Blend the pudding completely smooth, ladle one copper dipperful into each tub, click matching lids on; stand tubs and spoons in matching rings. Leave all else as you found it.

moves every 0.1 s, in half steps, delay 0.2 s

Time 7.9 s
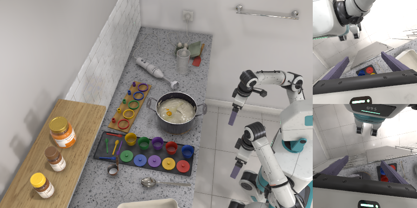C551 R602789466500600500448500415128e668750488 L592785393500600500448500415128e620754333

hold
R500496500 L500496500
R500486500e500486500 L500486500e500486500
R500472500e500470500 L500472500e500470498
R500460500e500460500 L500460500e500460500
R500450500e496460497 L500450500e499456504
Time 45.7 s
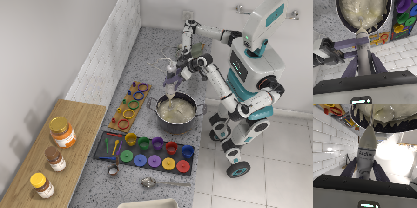C551 R521787514459510410591500458058e558781649 L520776520439574528458500409051e602768454

R539494484 L541494484
R533496485 L535496485
R529498486 L531498487e519498481
R525498484 L529498486e522500479
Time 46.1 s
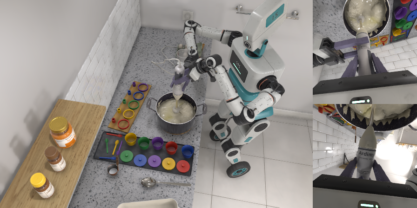C551 R530786510459510410591500458058e557782647 L529775517439574528458500409051e606769448

R523498482 L525498482e521498481
R518498477 L520498477e519502483
R513498472 L514498474
R507498471 L509498471
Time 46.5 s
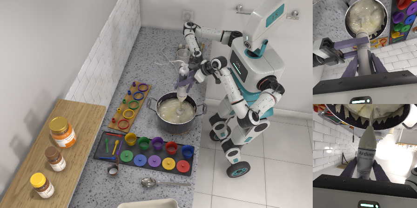C551 R535786506459511410591500458058e555783642 L534775513439574528458500409051e611769444

R501498470 L505498470
R495498469 L499498471
R490498472 L492498472
R484498475 L485498477
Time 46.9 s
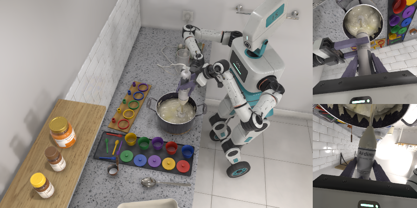C551 R535786500459511410591500459058e553783635 L535775506439574528459500409051e614771441

R479498478 L481496479
R475498482e497494481 L476496484
R472498487e500488490 L474498488
R470498495 L472498495
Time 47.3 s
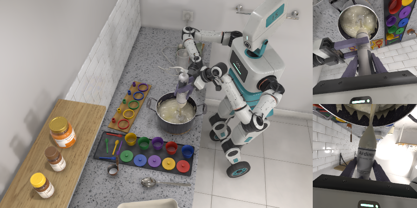C551 R531786495459511410591500459058e552783631 L530775501439574528458500409051e614771441

R469498501 L471498501
R468494507 L472492508
R472498512 L475496514
R475498516 L477498518
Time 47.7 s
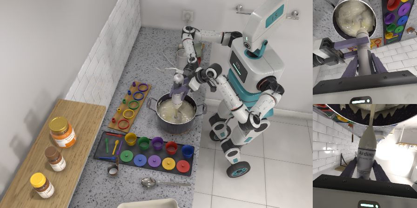C551 R524786494459511409591500459058e553781631 L524775501439574528459500409051e610771444

R476498522 L480496523
R482496525 L485496528
R487496528 L491496531
R495498532 L497496532
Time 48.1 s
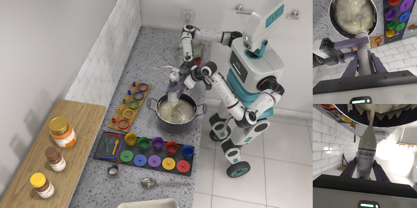C551 R520786499459510409591500459058e553781635 L519775505439574528459500409051e606770448

R499498532 L503498533e490486513
R507498530 L509498532
R514498529 L515498531
R518498525 L520498528
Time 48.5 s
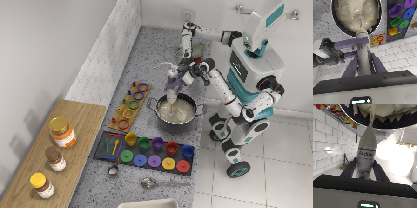C551 R519786505459510409591500459058e555781641 L519775512439574528459500409051e604769450

R521498522 L525496522
R526498516 L528496517
R529498511 L531498511
R532498503 L534498505
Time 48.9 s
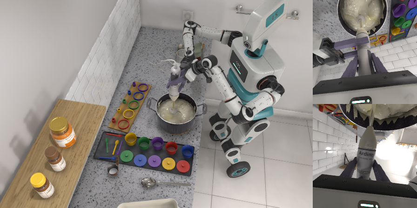C551 R524786510459510409591500459058e557782646 L523775517439574528458499409051e604768451

R533498499e500498500 L535498500
R530498493e497498493 L532498493
R529498486e494498485 L530498489
R525498482 L527498482
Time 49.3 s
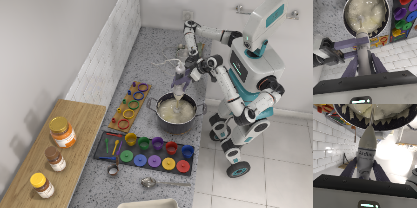C551 R530786510459510410591501459058e557782646 L530775516439574528458500409051e607769448

R522498477 L524498478
R515498472 L516496474
R511498469 L513498472
R505498470 L507498471
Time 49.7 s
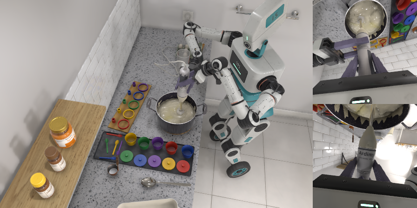C551 R535786505459511410591500459058e555782641 L534775512439574528458500409051e611770444

R499498469 L501498472
R496498475 L498498477
R495498483 L496498485
L499498494
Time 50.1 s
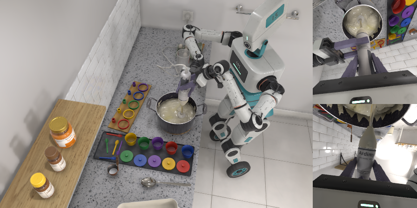C551 R535786499459511410591500459058e553783635 L535775505439574528458500409051e614771441

R498498498
hold
hold
R497498495 L499498496
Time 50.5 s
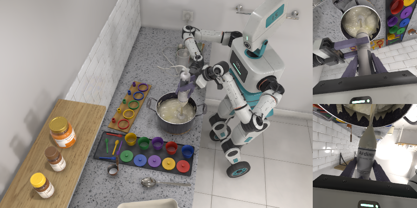C551 R535786498459510409591500459058e553783634 L534775504439574528459500409051e614772441

R492498489 L493498491
R484498483 L486498486
R477498482 L480498485
R472498487 L476498488e495496503
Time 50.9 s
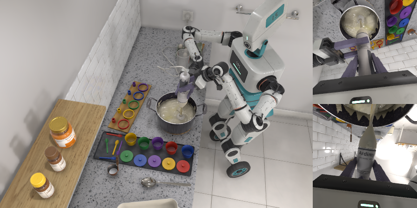C551 R533786496459511409591500459058e553783632 L532775502439574528459500409051e614772441

R471498491 L473498494e490490509
R468498499 L472496499
R469498503 L471498505
R470498509 L472496512
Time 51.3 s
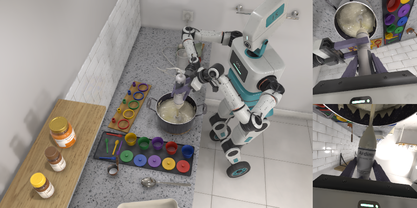C551 R527786494459511409591500459058e552782630 L526775500439574528459500409051e612771443

R473496516 L475496516
R476496520 L480496523
R480498525 L484496526
R485498528e506494527 L487498530
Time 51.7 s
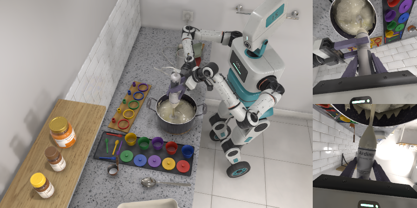C551 R521786497459511409591500459058e553782633 L520775503439574528459500409051e608770446

R491498531e507490530 L493498531
R499496530e508492528 L501496533
R505496529e508498528 L507496532
R510498528e508502528 L513496531
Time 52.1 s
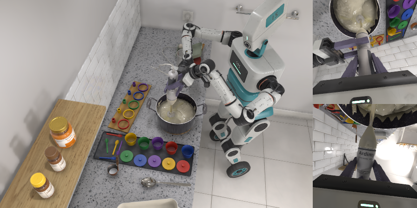C551 R519786503459510409591500459058e554781639 L518775510439574528458500409051e605769450

R516500527e508498524 L518498529
R520500524 L522498524
R525498518 L527496519
R528496513 L530496513
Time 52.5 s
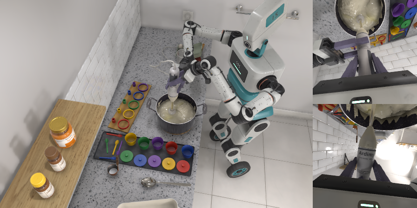C551 R522786509459510409591500459058e556781645 L521775515439574527458499409051e604769451

R529498507 L531498507
R530500501 L532498501
R531500495 L533498497
R530498489 L532498489
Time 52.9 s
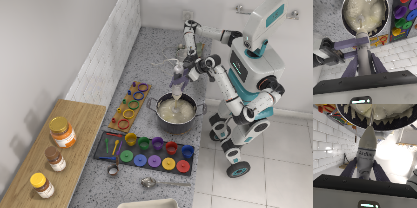C551 R528786511459510410591500459058e557781647 L528775517439574528458499409051e606769449

R527498482 L529498484
R522498477 L524498480
R518498475 L520498477
R513498472 L514498474
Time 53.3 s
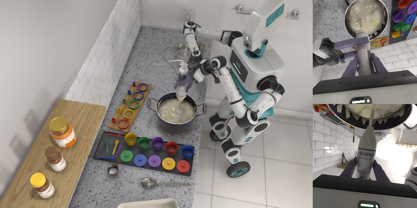C551 R534786507459511410591500459058e556782643 L533775514439574528458500409051e609770445

R507498469 L509498471
R499500469 L503498470
R495500469 L497498471
R488498472e495496471 L490498474e511496492
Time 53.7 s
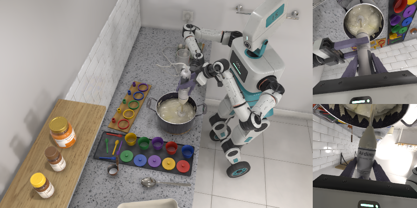C551 R535786501459511409591500459058e554783637 L535775507439574528458500409051e613771442

R482498475e496494475 L486498475e507498495
R477498478e497496479 L481496481e500498500
R474498484e497498483 L476498484e493500505
R471498489e498500488 L473496492
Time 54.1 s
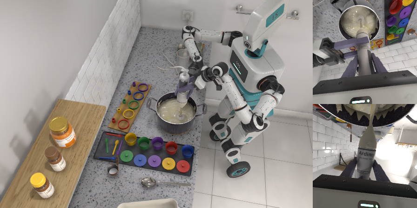C551 R532786495459511409591500459058e553782631 L532775502439574528459500409051e614771441

R468498495e501496496 L472498497
R469498503 L471498503
R470498507 L472498510
R471492514 L473492514
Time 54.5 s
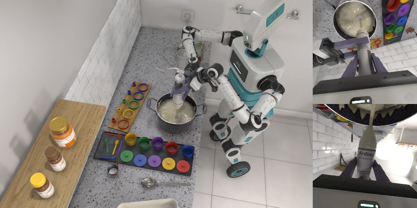C551 R526787494459511409591500459058e553782630 L525776501439574528459500409051e611772443

R475498518 L478496521
R478498523 L482498523
R484498526 L485498528
R489498529 L491496531
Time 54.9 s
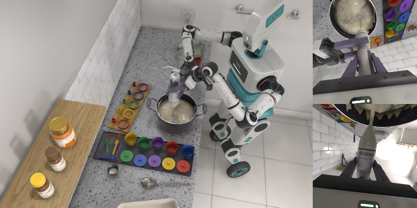C551 R520786498459510409591500459058e553781634 L520775504439574527459499409051e607771447

R495496530 L497496532
R500498526 L502496527
R503498519 L505498519
L505498509
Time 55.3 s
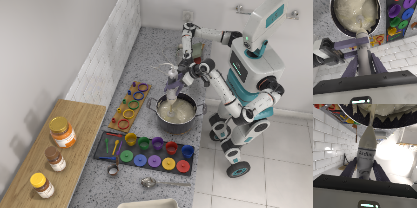C551 R519786504459510409591500459058e555781640 L518775510439574528458499409051e604770451

hold
L502498502
hold
R500498502
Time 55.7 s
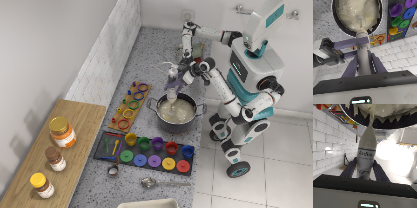C551 R519786505459511409591500459058e555781641 L519775511439574528458500409051e604770451

R503498505 L505498507
R506498511 L508498511
R511498518 L513498518
R517498521 L518496523e500488502
